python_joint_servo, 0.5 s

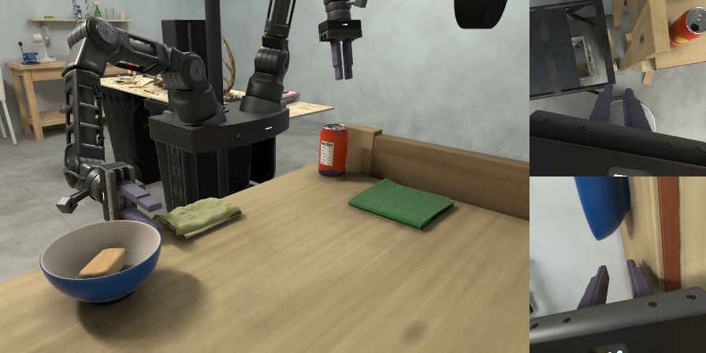R joints 79 47 23 88 -82 -57 109, 562 -624 42, 100 0 -4, -4 -3 -100, 31. L joints -70 14 -46 104 -10 60 6, 481 45 213, 24 -9 -97, -38 -93 0, 20. Torso joints 596. Camera 1108 -916 339, -65 67 -36, 72 70 0
right.servo_j([1.372, 0.813, 0.406, 1.545, -1.429, -0.992, 1.902])
right.gripper.move(0.031)
left.servo_j([-1.221, 0.244, -0.794, 1.807, -0.180, 1.050, 0.103])
left.gripper.move(0.020)
torso.move(0.596)

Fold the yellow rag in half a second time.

right.servo_j([1.301, 0.611, 0.370, 1.686, -1.381, -0.746, 1.738])
right.gripper.move(0.026)
